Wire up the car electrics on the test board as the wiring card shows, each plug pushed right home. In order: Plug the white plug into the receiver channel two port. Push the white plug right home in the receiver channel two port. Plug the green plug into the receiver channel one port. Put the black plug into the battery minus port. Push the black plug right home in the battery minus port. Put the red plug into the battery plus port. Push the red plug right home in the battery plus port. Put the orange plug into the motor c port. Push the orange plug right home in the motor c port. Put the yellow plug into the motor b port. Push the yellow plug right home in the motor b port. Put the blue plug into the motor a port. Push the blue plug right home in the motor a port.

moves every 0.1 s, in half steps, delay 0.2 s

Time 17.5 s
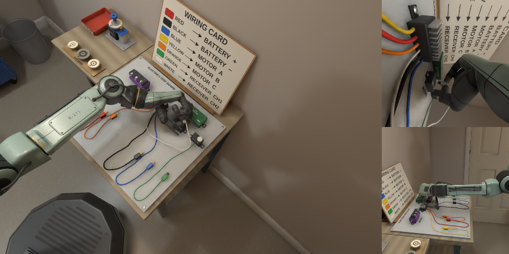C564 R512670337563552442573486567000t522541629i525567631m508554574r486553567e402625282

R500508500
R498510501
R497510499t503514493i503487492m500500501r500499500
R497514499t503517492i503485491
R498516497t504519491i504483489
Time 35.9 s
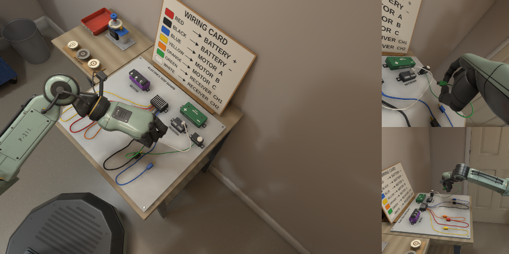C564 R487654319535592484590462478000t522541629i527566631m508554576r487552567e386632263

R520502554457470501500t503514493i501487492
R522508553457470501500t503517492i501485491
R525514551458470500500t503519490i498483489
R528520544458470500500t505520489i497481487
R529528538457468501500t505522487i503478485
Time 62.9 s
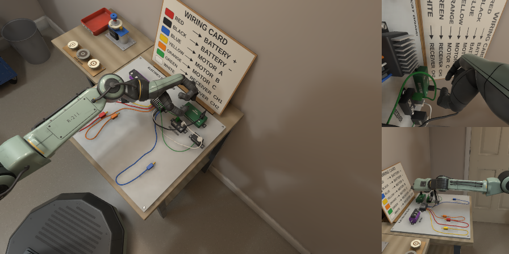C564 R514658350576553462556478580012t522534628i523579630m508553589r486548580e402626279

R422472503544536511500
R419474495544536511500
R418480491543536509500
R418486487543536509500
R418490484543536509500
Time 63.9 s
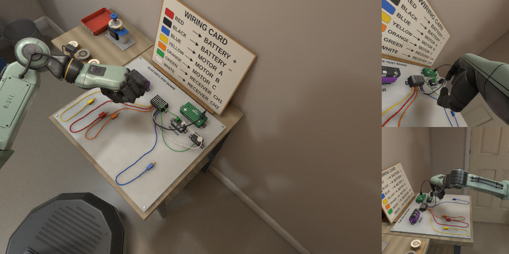C564 R467650346542590486590457498012t522534629i523578630m508553589r486548580e386630273

R419522481541536510500
R421530481542536512500
R425540484542536512500
R433554488544536511500
R445566492542534512500
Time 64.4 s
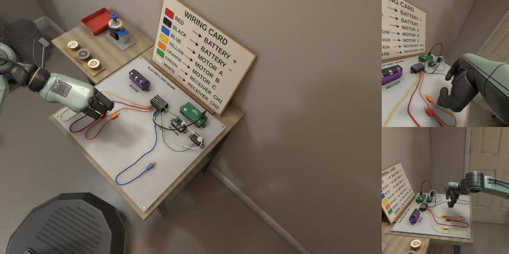C564 R444656342533594512585476453012t522534629i523578630m508553589r486548580e380632265

R469564497531526510500
R487556502522518507500
R497534502
hold
R500500500
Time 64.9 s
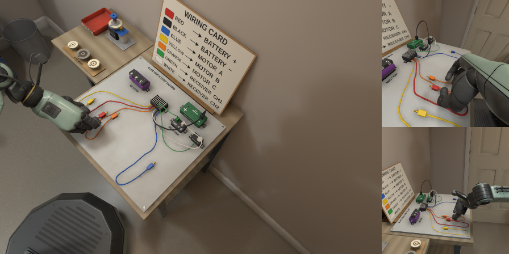C564 R434672342532589532572500430012t522534629i523578630m508553589r486548580e378632258

hold
R503502501
R512508511
R521516520500502500500
R520526518
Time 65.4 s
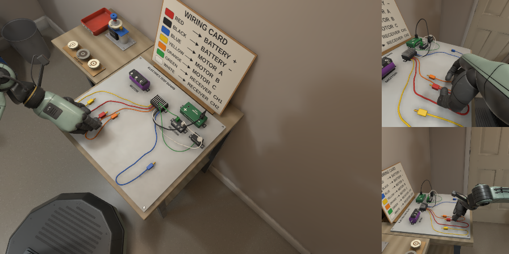C564 R435672342531589532572500431012t522534629i523578630m508553589r486548580e378632257

R515530514
R507526507
R502518503
R500510500
hold
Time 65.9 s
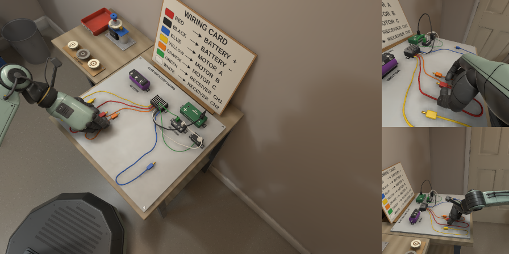C564 R439679346532589532571500430012t522534629i523578630m508553589r486548580e379632262

hold
hold
hold
Rt500503500i500497500
Rt500504500i500495500
hold
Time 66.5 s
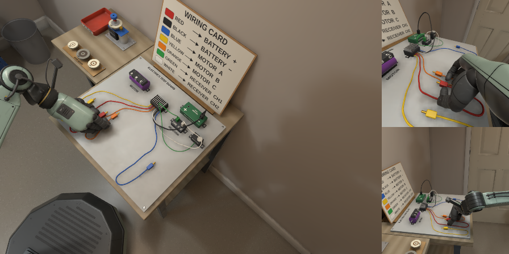C564 R439680346532589532571500430012t522535629i523578630m508553589r486548580e379632262

Rt500502500i501495500
Rt500502500i501495500
Ri501495500
Rt499502500i500495500
Rt500503498i500495498
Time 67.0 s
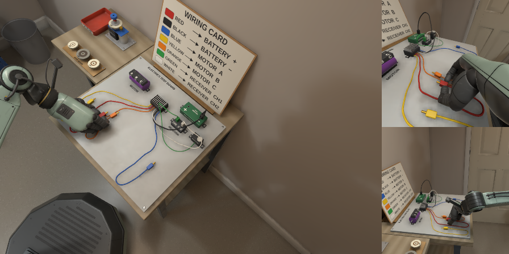C564 R439680346532589532571500430003t523539629i524571631m508553589r486548580e379632262

Rt501513493i502487492m500500497r500500497
Rt503522488i505479486m500500496r500500496
Rt503524487i505477485m500500496
Rm500500496r500500497
Rm500500496r500500497
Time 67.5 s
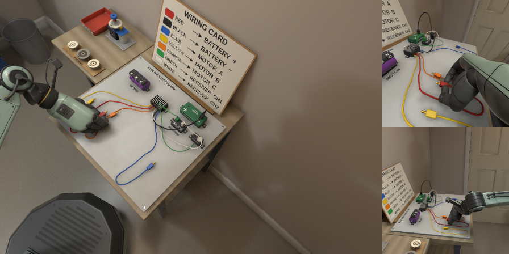C564 R439680346532589532571500430001t522540628i524568631m508553586r486549576e379632262

Rt504524487i505476484m500500496r500500497
Rm500500496r500501497
hold
Rt504525486i505476483m500500497r500501497
hold
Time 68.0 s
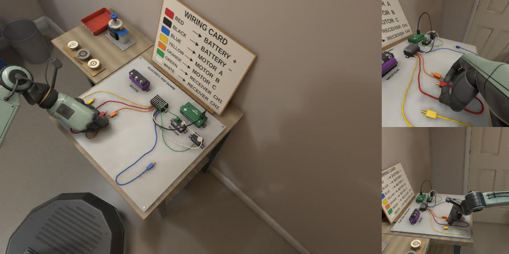C564 R439680346532589532571500430001t521541629i525568632m508553579r486549572e379632262

R503492501m500501498r500501497
R504474502497498499500
R512454504486490497500
R523440506471478496500
R537436508461470493500
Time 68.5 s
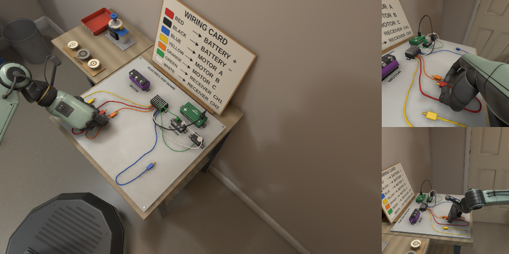C564 R439676346531590531573498431001t521541629i525568632m508554577r486551568e380632262

R548442510455468492500
R560448512455468492500
R564456512455466492500
R567464512454466490500
R569470515454466490500
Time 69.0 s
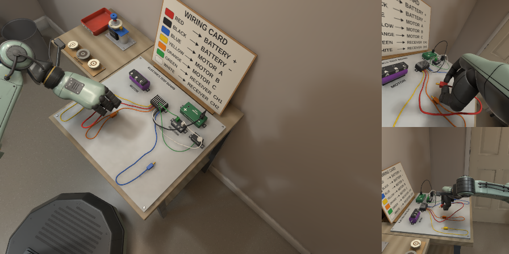C564 R452660348532595503588472461001t521541629i525568632m508554576r486551568e383631271

R572478516457466491500
R574484515457466491500
R574488515455466492500
R572494516455466492500
R573498518457466491500
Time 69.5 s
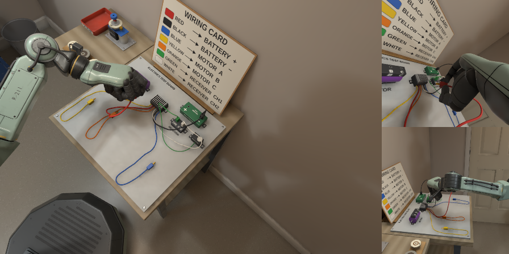C564 R473653350543587475590458507001t521541629i525568632m508554576r486551568e388628279

R573504518457464491500
R574510519457464491500
R573518518457464491500
R570524517457464491500
R569530515455464492500
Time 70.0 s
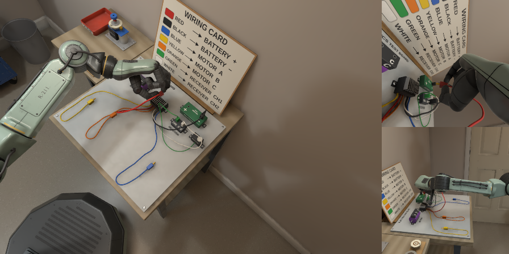C564 R494652355560568457578464552001t521541629i525568632m508554576r486551568e395626284

R566536510459468494500
R559546505467472494500
R547546501478478496500
R530540494490488500500
R517526493
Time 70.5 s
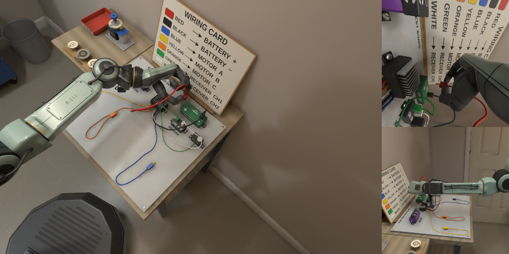C564 R513661357576546455557486581001t521541629i525568632m508554576r486551568e403623288

R505512497
hold
hold
hold
hold
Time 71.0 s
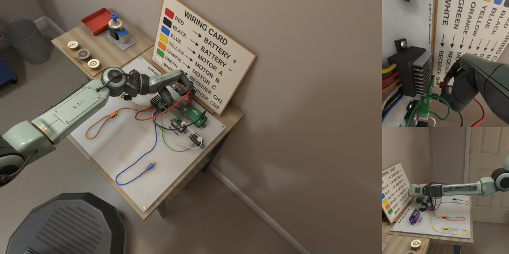C564 R516665356578545456554487583001t521541629i525568632m508554576r486551568e405622288

R500504500
R500508500
R500510500
R500510500
R500510500
R500510500
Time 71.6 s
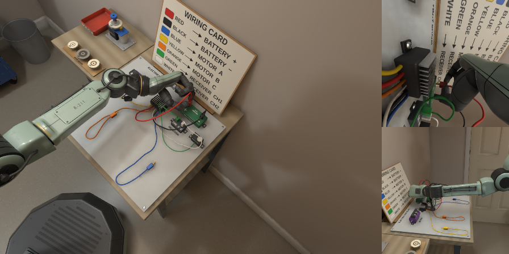C564 R516667356578545456554487583001t521541629i525568632m508554576r486551568e406622288

R500512500
R499514498
R499514498
hold
hold
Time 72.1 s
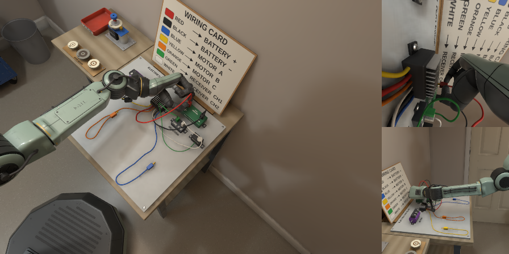C564 R516669356578545457554487583001t520541629i525568632m508554576r486551568e406621289

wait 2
R502504499t503513494i502486492
R500502500t500501500i500499500
R500500500t500499500i500501500
hold
Rt500499500i500501500
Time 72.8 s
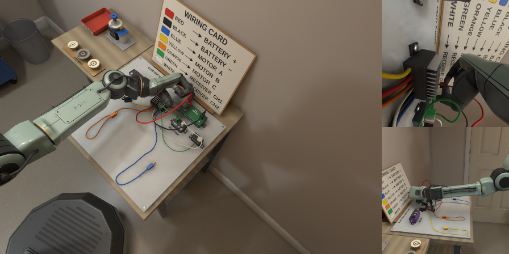C564 R516669357578545457554487583002t520541629i524569632m508554576r486551568e406621289

R502498499t500499500
R503490498506500501500t501495500i500505499m500500501r500500501
R504484495511500502500t502493500i500508498m500499506r500498506
R504482492514498503500t502496500i499505499m500500507r500499506
R504482495512498504500t501500500m500500507r500499507
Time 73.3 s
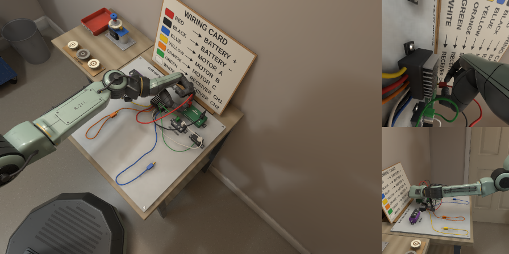C564 R516668356578547458554485583008t520536629i524573632m508554577r486550569e406622288

R503488498t501503500i500499500m500500506r500499506
R502496499503500501500m500499505r500499505
Rm500499504
Rt500501500
Ri500498500
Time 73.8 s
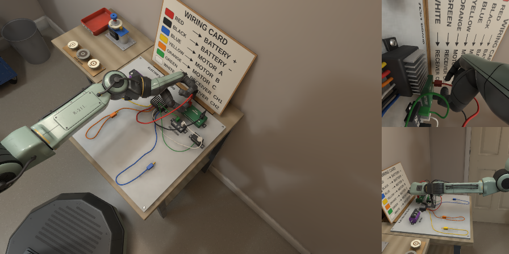C564 R517665356577551462553480582009t522536629i524576631m508552588r486548579e405623285

Rt500503500i500495500
R498498501t500504500i500495500
Ri501494500
Ri501494500
Rt500502500i501494500
Rt500503500i501494500
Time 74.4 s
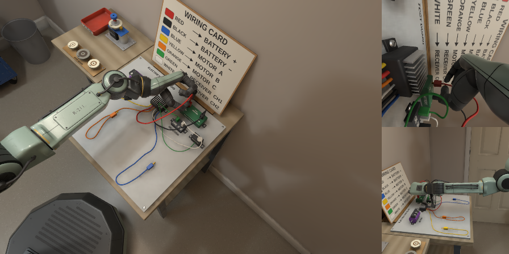C564 R517665356577551462553480582002t522540629i524570631m508552590r486548579e405623285

Rt500504500i500495499
Rt500505500i500495499
Rt500505500
Rt500505499i501496498
Rt500505497i501494496m500500499
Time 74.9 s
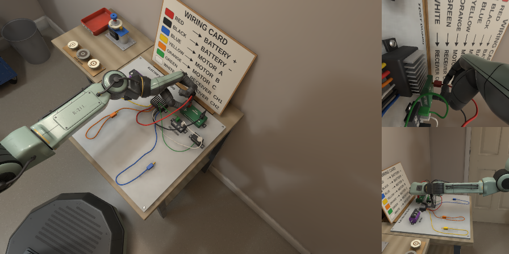C564 R517665356577551462553480582000t522544629i525563631m508552590r486548579e405623285

R500502500t502514491i503486490m500500497r500501497
Rt503522486i505479484m500499496r500500496
R500504500t503524485i505478483m500500496
R499506498t503522486m500500496r500500497
R499508498m500500496r500500497
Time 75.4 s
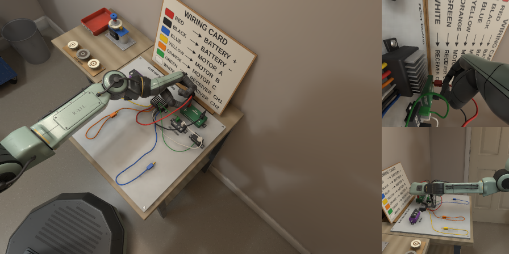C564 R517665356577551462553480582000t523548627i526560629m508551586r486548576e405623285

R499516498m500500496r500501497
R501522497m500500496r500501497
R499530496i505479485m500500496r500501497
R498536494r500501497
R497536492m500501498r500501497
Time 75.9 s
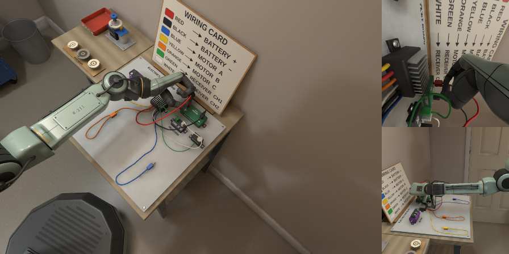C564 R517665356577551463553479582000t522549627i526560629m508552579r486549571e405623285

R498532494r500501498
Rm500502498r500501498
Rr500501499
R498532494
hold
R498528494i505479485
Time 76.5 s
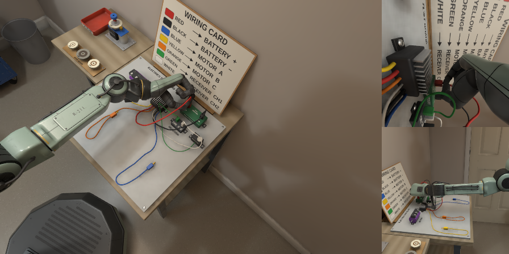C564 R517667355578551463553479582000t522549627i526561629m508554576r486552567e405623285

R498514497t503513492i503488490m500500502r500499503
R499500498t501498500i500504498m500498508r500499506
R500498500t500487502i498516501m500498509r500497511
R498496501t500485503i498517502
R498494501t500486502i498515502r500499506
R497494502t500494500i499505500m499500505
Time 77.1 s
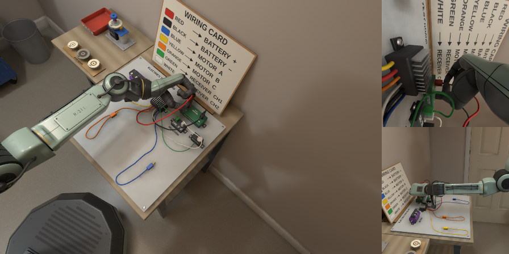C564 R517667355577552462554480582000t522545627i525567629m509552583r486549574e405623285

R486490507t500499500i500499500
R466482514t500502500
R441470524
R422460528503504501500
R423462522519516504500
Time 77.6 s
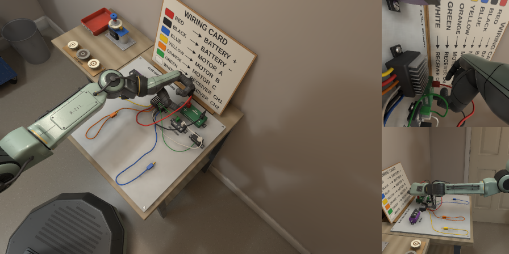C564 R513664357577551462553480582013t522533629i523579631m508552589r486548580e402624284

R434466514536530507500
R439470506543536509500
R437472500543536509500
R434476492543536509500
R435478487543536509500
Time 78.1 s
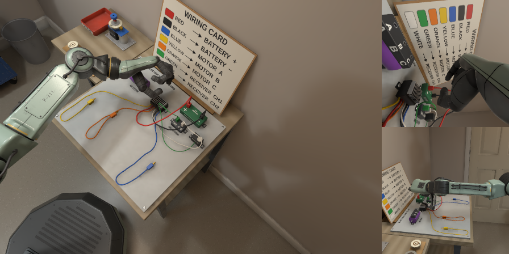C564 R493654362568564463568466565012t522534629i523578631m508552589r486548580e395626284

R436482481543536509500
R437488476543536509500
R436494471543536509500
R437498468543538509500
R437504466542538512500
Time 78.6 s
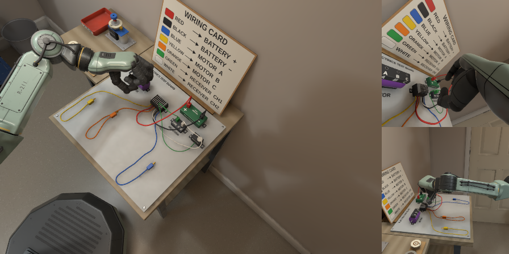C564 R474650358550583474586454522012t522534629i523578631m508552589r486548580e389627282

R439508465544536511500
R439516462543536509500
R442524462543536509500
R446534464541536510500
R451544468542536512500
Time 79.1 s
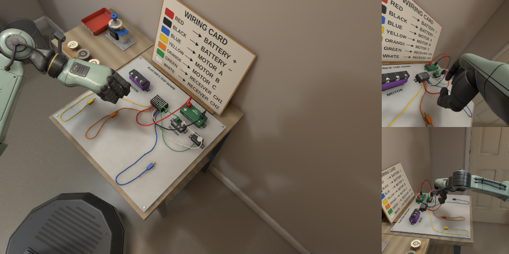C564 R456652349537593498589464474012t522534629i523578631m508552589r486548580e384630274

R460554474544536511500
R470564482541536510500
R484562491532528507500
R496554498523518506500
R500532500512510504500
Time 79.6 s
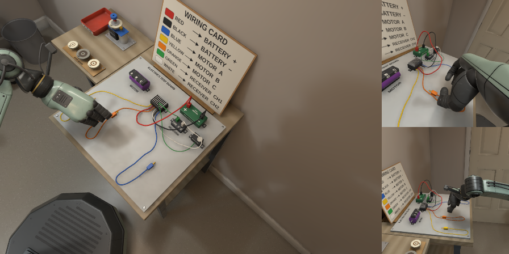C564 R443665343532591525576491435012t522534629i523578631m508552589r486548580e380632263

hold
hold
hold
R513510508500498500500
R524520517500496500500
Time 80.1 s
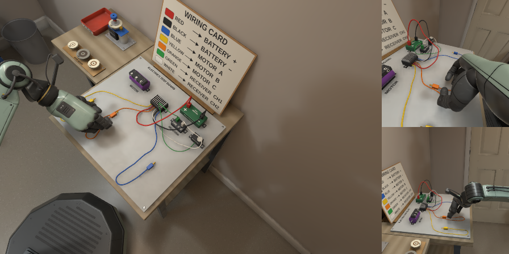C564 R443672343533589532569500428012t522534629i523578631m508552589r486548580e380632261

R524526517500494500500
R516528513
R507524507500498500500
R504518502
R502512499
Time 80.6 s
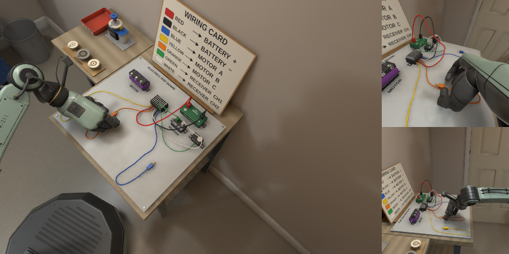C564 R447678346531589533572500430012t522534629i523578631m508552589r486548580e381632264

hold
hold
hold
Rt500502500i500496500
Rt500503500i500495500
Rt500503500i501495500
